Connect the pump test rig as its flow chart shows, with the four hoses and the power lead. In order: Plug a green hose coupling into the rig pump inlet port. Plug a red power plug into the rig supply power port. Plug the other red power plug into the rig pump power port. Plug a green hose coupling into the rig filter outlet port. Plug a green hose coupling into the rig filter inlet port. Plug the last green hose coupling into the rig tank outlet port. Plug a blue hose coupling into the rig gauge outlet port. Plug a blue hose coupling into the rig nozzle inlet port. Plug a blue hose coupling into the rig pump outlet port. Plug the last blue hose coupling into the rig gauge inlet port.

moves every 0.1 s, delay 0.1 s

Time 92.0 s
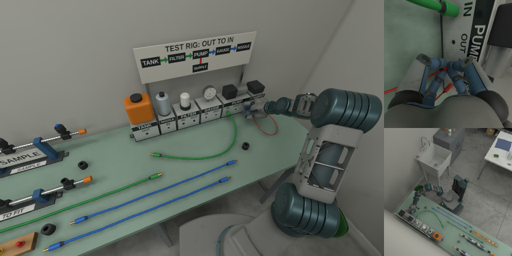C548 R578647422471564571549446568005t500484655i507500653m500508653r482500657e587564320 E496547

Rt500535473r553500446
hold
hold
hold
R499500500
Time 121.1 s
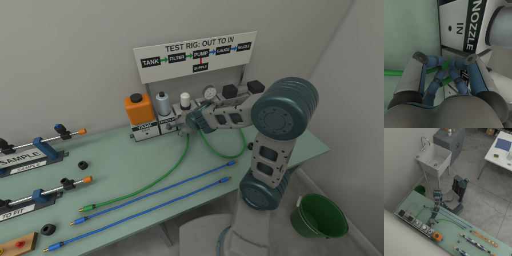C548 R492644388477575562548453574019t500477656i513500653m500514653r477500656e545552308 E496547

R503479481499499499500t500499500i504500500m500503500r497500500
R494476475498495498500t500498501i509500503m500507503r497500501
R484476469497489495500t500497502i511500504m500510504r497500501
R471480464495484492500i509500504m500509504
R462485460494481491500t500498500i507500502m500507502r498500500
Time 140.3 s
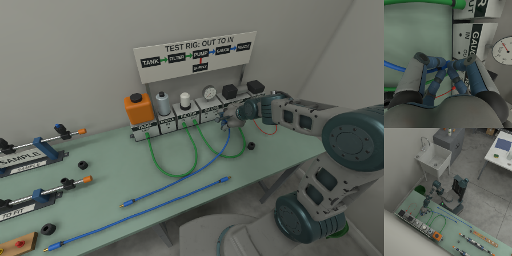C548 R540639394478577560547455576012t500480655i510500651m500510651r481500656e571552295 E496547

R494514517500499501500
R496508510
R498503504t500507497i497500499m500497499r514500493
Rt500503499i503500502m500503502r508500497
R500500500t500502499i505500502m500505502r505500497
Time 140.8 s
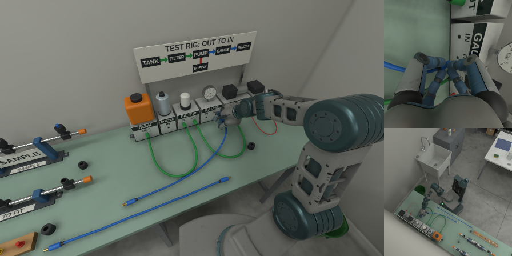C548 R539643399477577559546455576014t500479656i512500652m500512653r480500656e570554301 E496547

hold
Rt500503499i502500501m500502501r506500497
hold
hold
R499502503
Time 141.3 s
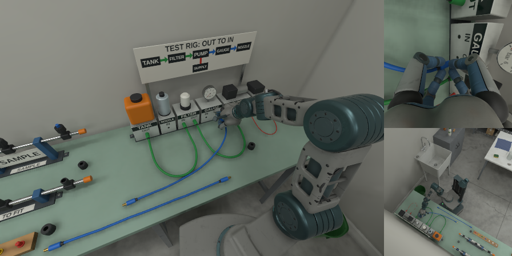C548 R539643399477577559546455576018t500478656i515500654m500515654r480500656e570554301 E496547

R498504506501501500500
R496505509
R495505510501502500500
R496504510
R497502508
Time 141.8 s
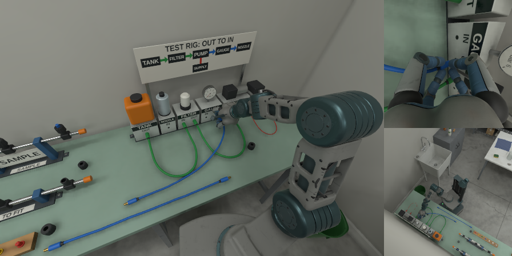C548 R537645403478576561548454575018t500478656i515500654m500515654r480500656e568555306 E496547

R498500506
R498500504
R499500502
hold
hold
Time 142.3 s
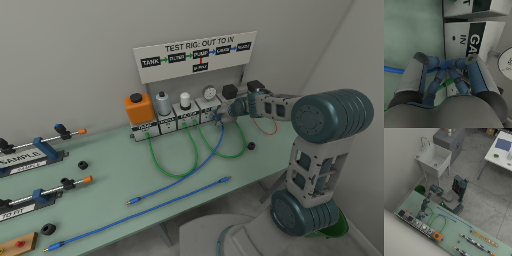C548 R536645405478576561548454575018t500478656i515500654m500515654r480500656e567556308 E496547

hold
R500500500501500500500t500508496i493500496m500492496r513500494
Rt500515492i483500490m500483490r523500487
R500500501t500517491i481500488m500482488r526500484
R499500503
R497500505t500516492i486500491m500486491r525500485
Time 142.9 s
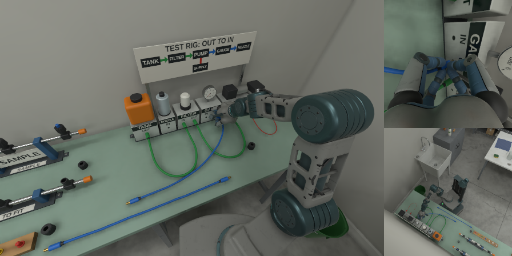C548 R536646405478576562548453574010t500480655i509500651m500509651r482500655e567556308 E496547

R496499507
R495499509t500520489i480500487m500481487r530500481
R495500511t500524486i475500482m500476482r535500475
R495501510t500526483i471500476m500471476r537500470
R494499511t500528481i468500470m500467471r541500464
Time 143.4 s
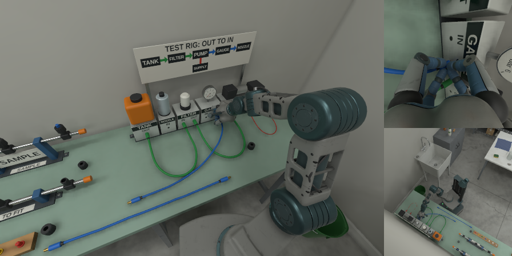C547 R535646408479577561548454575007t500482654i508500651m500509650r485500654e566556311 E496547

R493499513t500531478i464500465m500464465r544500458
R492499513t500532476i463500462m500463462r546500455
R493499513
hold
R493499512
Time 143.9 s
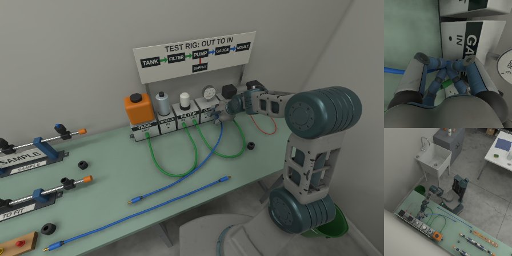C547 R535646409479578560548455575006t500483653i508500650m500508650r485500654e565557313 E496547

hold
hold
R492499513
R492499514
R494500512
R493500512
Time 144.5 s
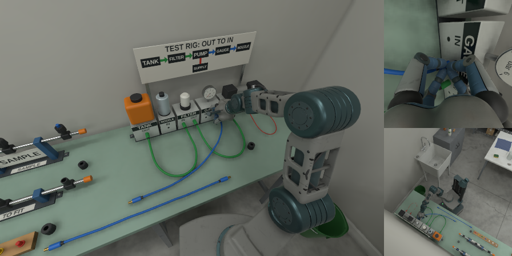C547 R534646410479578560548455575006t500483653i508500650m500508650r485500654e565557313 E496547

hold
hold
R495500508t500529480i467500469m500467469r542500462
R498500505t500524485i472500477m500472477r537500470
R499500502t500520489i478500483m500478483r531500477
R500500500t500515493i485500490m500485490r524500485
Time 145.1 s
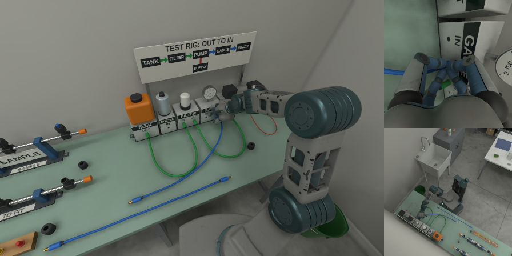C547 R535645409479577561548454575007t500483653i508500651m500508650r485500654e565556312 E496547

R500500500t500509496i492500495m500492495r517500490
R500501500t500504499i499500500m500499500r509500496
R500501500t500500501i505500503m500505503r503500499
R501501499t500500501i505500502m500505502r502500499
R502502497t500499501i506500502m500506502r499500500
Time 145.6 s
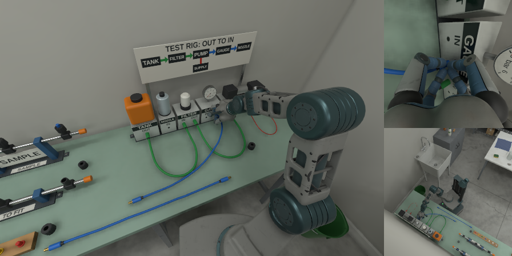C548 R535645409478576562548453574012t500481655i512500653m500512653r484500655e566556310 E496547

R502501495t500496501i509500503m500509503r495500501
R504497491500500500500t500495502i511500504m500510504r492500503
R505491488t500495502m500508503r492500503
R503482483500499500500r494500502
R500477478499498499500i503500501m500503501
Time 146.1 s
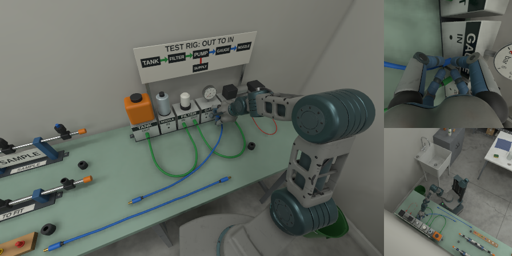C548 R536642404478575562548453574029t500476657i523500657m500523657r477500657e568554304 E496547

R489476469498493495500
R475478462496487491500t500499500
R464483457495482489500i501500500m500501500
R458489455494480488500t500499500i502500500m500502500r499500500
R455494454494479486500t500499500
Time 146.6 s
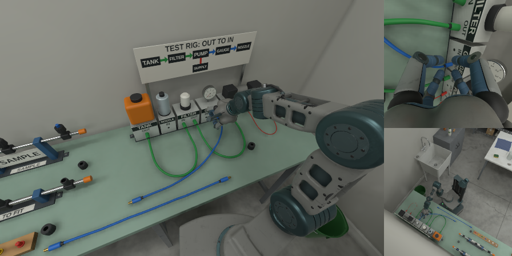C548 R526631385476581553525452584032t500474658i525500657m500526658r474500658e570551290 E496547

R454498453494478485500t500499500r498500500
R454499452493477485500t500499500i501500500r499500500
R454500451493477486500t500499500i501500500m500501500r499500500
R453500451494477490500r499500500
R453500451494476495500t500499500i501500500m500501500
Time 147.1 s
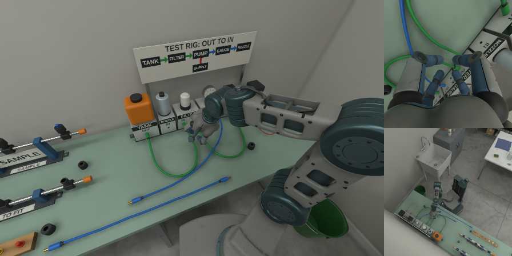C548 R502630359480592535478461590036t500473658i527500657m500527658r473500658e567551293 E496547

R454500451494474500500t500499500i501500500m500501500r499500500
R455501452493473503500t500498500i502500500m500502500r498500500
R456502453493472505500
R458504455493471506500
R459510456492473506500
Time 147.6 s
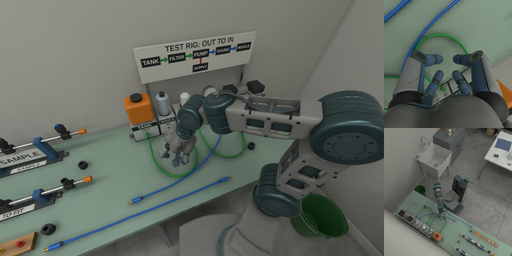C548 R475631331465593510435469569040t500471658i529500658m500529658r471500658e561551297 E496547

R460516458493475506500t500499500i501500500m500501500r499500500
R463523462493476505500
R469527467494478505500e466507513
R477523477495485504500
R488514486497491503500
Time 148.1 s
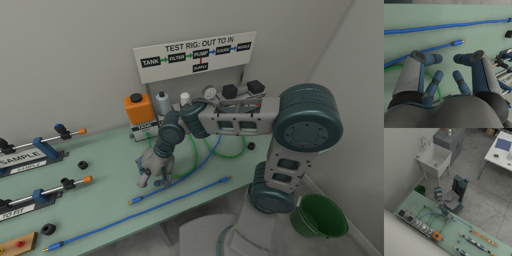C548 R459642313460590486416469544042t500470658i530500658m500530658r470500658e546553303 E496547

R494506494
R498503498499498501500
hold
hold
hold
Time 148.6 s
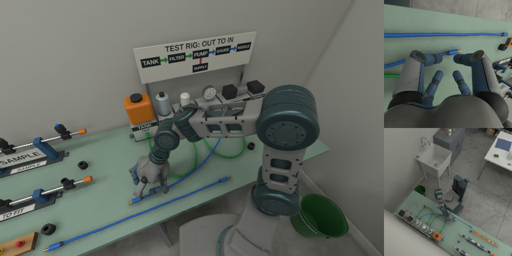C548 R456644310459589482414468540042t500470658i530500658m500530658r470500658e544553304 E496547

hold
R497502497499500503500
R494504494497501507500
R491506490495501512500
R489508488494501514500
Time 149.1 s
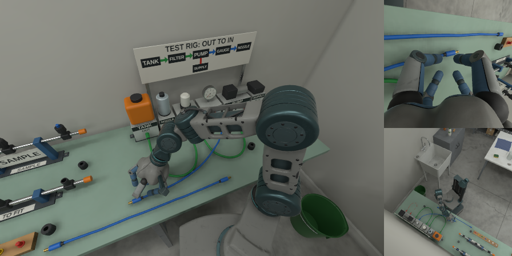C548 R453646307448582478419460542042t500470658i530500658m500530658r470500658e544554304 E496547

R489509488495501513500
R490511491496501510500
R492512494
R493512496499500502500
R495510497
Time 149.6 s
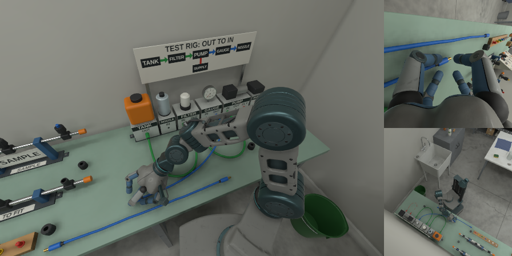C548 R448651304438575475424453545042t500470658i530500658m500530658r470500658e539556306 E496547

R497508498t500506500i495500500m500494500r506500500
R500505500
R502504501t500510500i490500500m500489500r510500500
R502503501t500502499i497500499m500497499r502500499
R502503501t500505498i492500497m500492497r508500497
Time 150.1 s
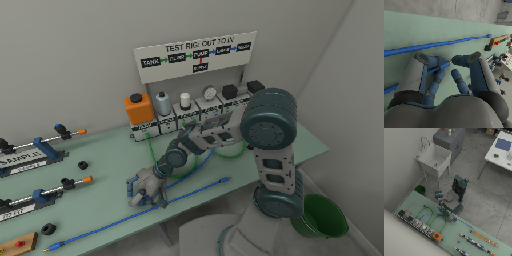C548 R448654303438574475425453545025t500478657i523500657m500522657r478500657e538557307 E496547

Rt500507496i488500494m500488494r512500494
Rt500508496i487500494m500487493r513500494
Rt500508496r513500494
Rt500508497m500496498
Rt500507498i499500500m500499500r511500495
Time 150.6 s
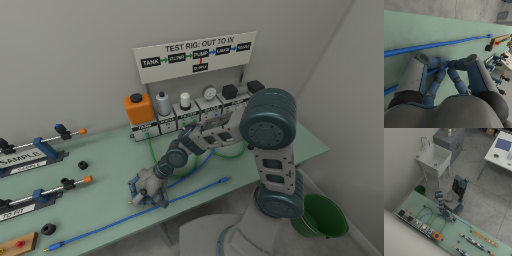C548 R448654304438574475424453545012t500480656i512500652m500511652r480500656e538557307 E496547

Rt500508497i498500499m500497499r512500494
hold
hold
R501494501t500510495i493500497m500493497r517500492
R501486502t500511495i492500496m500492496r518500491
R502476505501504498500t500507497i498500499m500498499r512500495
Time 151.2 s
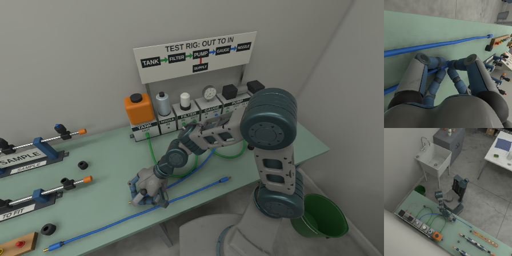C548 R449653304438575475424453545010t500480656i511500652m500510652r480500656e540556306 E496547

R504468509501510496500t500504499i504500502m500504502r506500498
R507462514502517493500t500504498i503500501m500503501r508500497
R510460520502523491500t500506497i499500499m500499499r511500495
R511462524503526489500t500508496i496500498m500496498r513500494
R512465527503527488500t500509496i494500497m500494497r515500493
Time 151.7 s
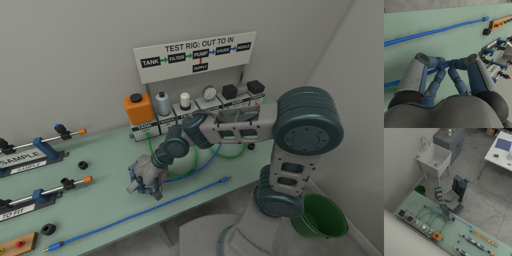C548 R452635312443582494435459564013t500480656i513500653m500512653r480500657e554551299 E496547

R514471531503528488500t500510495i493500496m500493496r517500491
R516478535503528489500t500512494i492500495m500492495r519500490
R519487540503528490500r518500490
R520494543503528492500t500511495i493500496m500493496
R521500545504528498500
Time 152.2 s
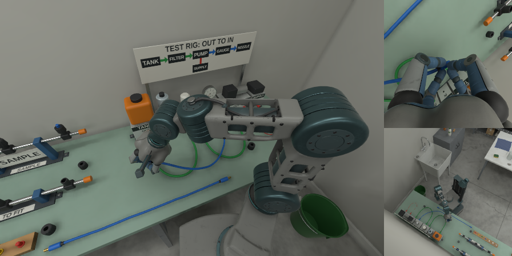C548 R462623331463591521466466588010t500480656i511500651m500509651r480500656e553551299 E496547

R522503545506528505500
R522508544507528508500
R521514542507527510500
R518521539507527510500e494504496
R517525536507526510500
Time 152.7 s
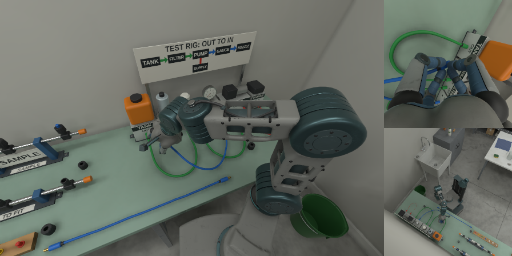C548 R474628356471583548522457588010t500480656i511500651m500509651r480500656e554551298 E496547

R512526532506522508500
R506526530505516506500
R501524527503508503500
R498521523501503501500
R496516517
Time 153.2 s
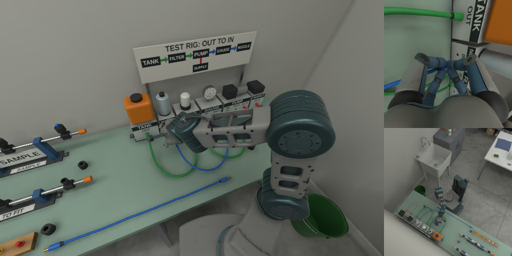C548 R476640371477577559547455576010t500480656i511500651m500509651r480500656e544555302 E496547

R497510511
R498504504t500509496i496500498m500496498r515500492
Rt500505498i502500501m500502501r509500496
R500500500t500503499i504500502m500504502r507500497
hold
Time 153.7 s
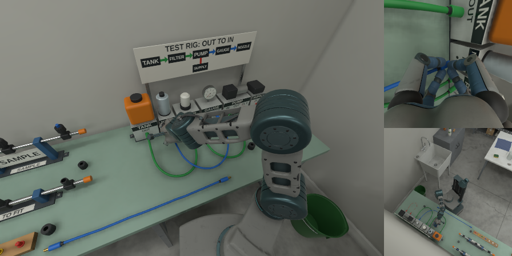C548 R476643374478577560547455576013t500480657i513500653m500512652r480500657e541556304 E496547

hold
hold
R499502503501500501500
R498504506502500501500
R497506509502500501500
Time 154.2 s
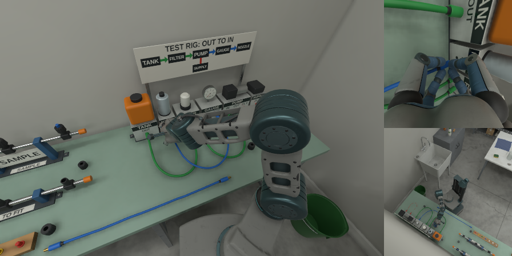C548 R475644375477576561547454575015t500479657i515500653m500513653r480500657e541556304 E496547

R495506511502500501500
R496505510
R497503508
R498500506
R498500504
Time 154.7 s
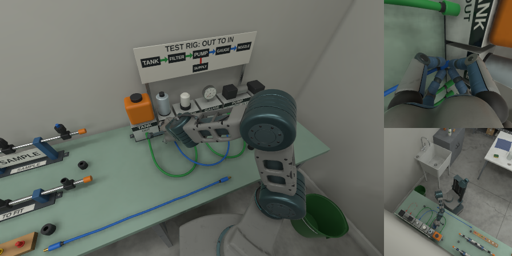C548 R473645380476575562547453575015t500479657i515500653m500513653r480500657e537558307 E496547

hold
hold
hold
Rt500510495i493500496m500493496r515499492
Rt500516491i483500490m500484490r524499485
R500500502t500518490i481500488m500482488r527499483
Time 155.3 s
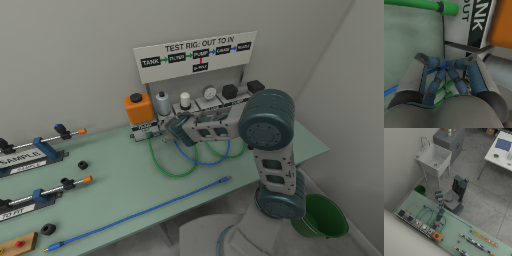C548 R473646381476575562547453575010t500480656i511500651m500509651r481500656e537558307 E496547

R499500503t500517491i484500490m500485490r527499484
R498500506m500486491r526499484
R497500508t500520488i480500486m500481486r532499479
R497500510t500524485i475500481m500476481r537499473
R496500510t500528482i471500475m500471476r541499467
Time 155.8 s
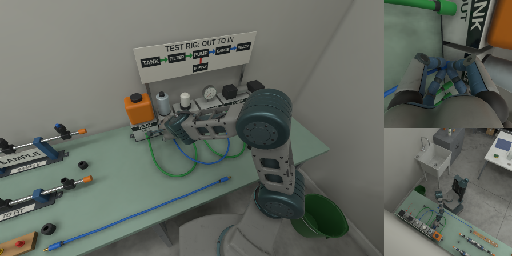C547 R472646383477575561547454575007t500481655i509500651m500508650r481500656e536558309 E496547

R496499511t500530479i467500470m500468471r545499461
R495500514t500533476i464500464m500465465r548499455
R495500514t500535474i462500462m500464463r549500452
R496501512
hold
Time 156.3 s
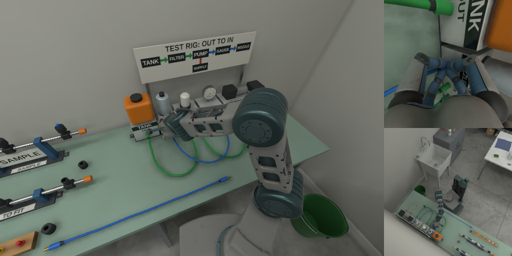C547 R471646385477576561547454576005t500482654i509500651m500507650r482500655e534559311 E496547

hold
R498500509t500531478i466500469m500468470r545500460
R499500505t500527483i471500476m500473477r540500468
R500500503t500522487i477500483m500479484r534500476
R500500501t500517491i484500489m500486490r528500483
R500500501t500512495i491500495m500493496r520500490
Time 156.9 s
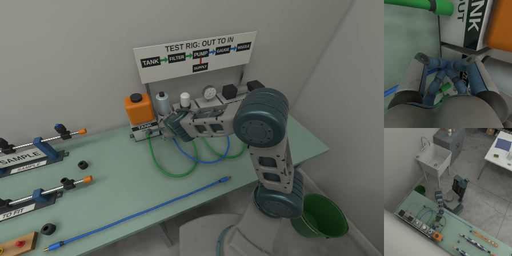C547 R472646384477575561547454575007t500482655i510500651m500507650r481500655e535558310 E496547

Rt500507497i499500499m500500501r512500494
R501501500t500503499i504500502m500505503r506500497
Rt500502499r504500498
R501501498t500501500i499500500m500500499r502500500
R502500496t500499500i499500499r499500500
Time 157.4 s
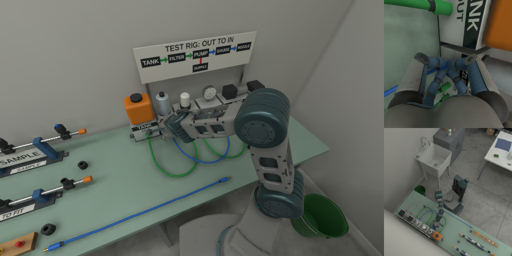C548 R472645384476575562547453575013t500480656i513500653m500512653r480500656e536558309 E496547

R504497492
R505493488r500500499
R507484485t500501499
R508479482500501500500t500499500i505500502m500506502r499500500
R513477477496506502500t500498501i508500504m500510504r498500501
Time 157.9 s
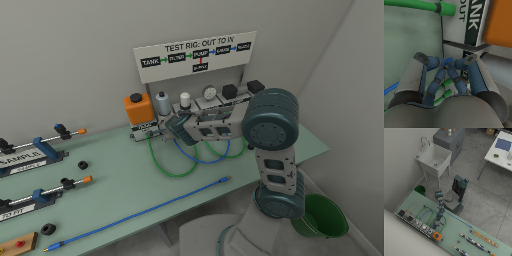C548 R474641378476575562547453575013t500479656i513500652m500511652r479500656e542555304 E496547

R518479472492512504500t500496501i510500504m500511504r496500501
R524482469488518505500t500497501i508500503m500509503
R528486465485523506500t500497501i506500502m500507502r497500501
R529490463484525507500i504500501
R530493463484525508500t500498501i503500501m500503501r498500501
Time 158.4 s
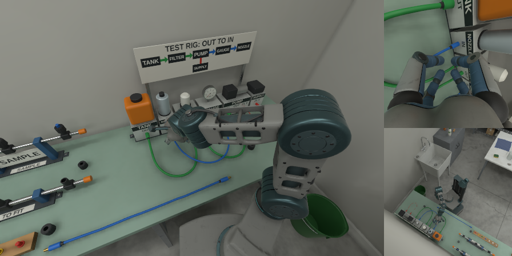C548 R486631362485584553571472564031t500475657i524500657m500524657r475500657e555551297 E496547

R531497463484525507500t500499500r498500500
R532499463485525505500t500498500i502500500m500502500r498500500
R530500462490526501500i502500500m500502500r498500500
R529501462494528496500t500498500i502500500m500502500r498500500e506499504
R528503463496529493500e495500515
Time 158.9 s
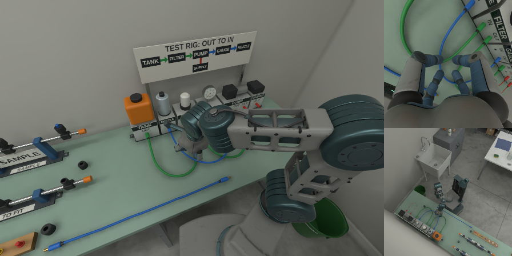C548 R503630341498593537595490529036t500472658i527500657m500527657r472500658e566551293 E496547

R527507466498529491500t500499500i502500500m500502500r498500500e487500519
R526513467498529490500t500499500e482500516
R524519468498529490500t500499500i502500500m500502500e480500507
R523523471499528490500t500499500r499500500
R521524474499526491500
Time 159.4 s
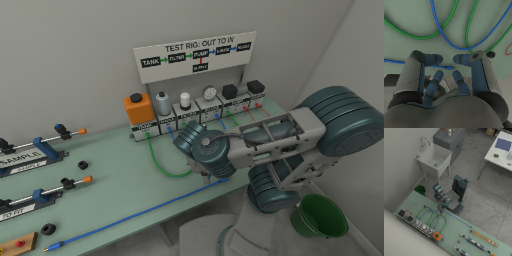C548 R517637323529592527595476478040t500470658i530500658m500530657r470500658e559551298 E496547

R515519481498519494500
R509512488498512496500
R505506494499506498500
hold
hold
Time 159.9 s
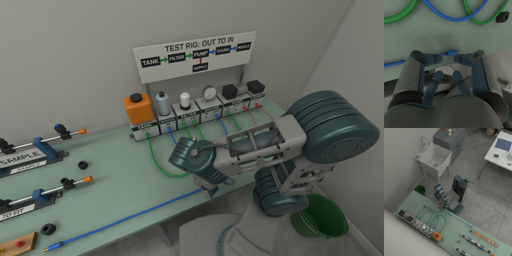C548 R524644316542589517584468456041t500470658i530500658m500530657r470500658e556551295 E496547

hold
hold
R502502503501501497500
R505504506503501493500
R508507509504500488500
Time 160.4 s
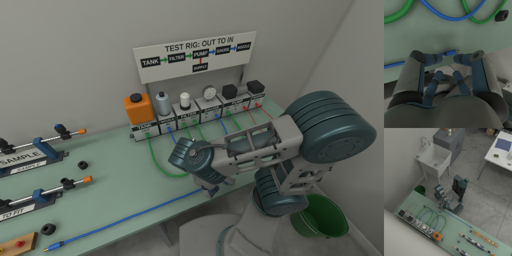C548 R525645317548586518581464454041t500470658i530500658m500530657r470500658e552551296 E496547

R511509511505500485500
R511511510505500487500
R510511508504500491500
R509512505502500495500
R507512504
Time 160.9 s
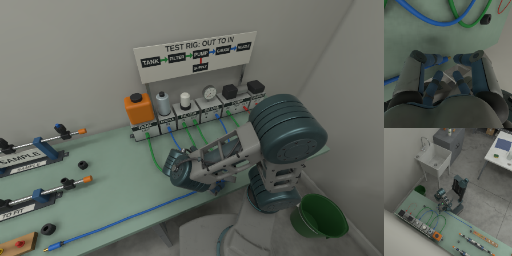C548 R531650322563574523574453452041t500470658i530500658m500530657r470500658e538554297 E496547

R505510502
R503508501t500505500i495500500m500495500r505500500
R500505500
R498503500t500510500i490500500m500490500r510500500
R498503499t500506500i494500500m500494500r505500500
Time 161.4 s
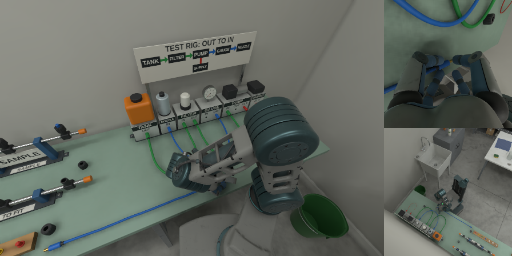C548 R532653322563574523574453452029t500477657i525500658m500525657r476500657e537555297 E496547

R498503499t500504498i493500497m500493497r506500497
R498502500t500505496i490500495m500491495r509500495
Rt500508495i488500493m500488493r513500493
Rm500491495r512500494
Rt500505498i497500499m500498499r509500496
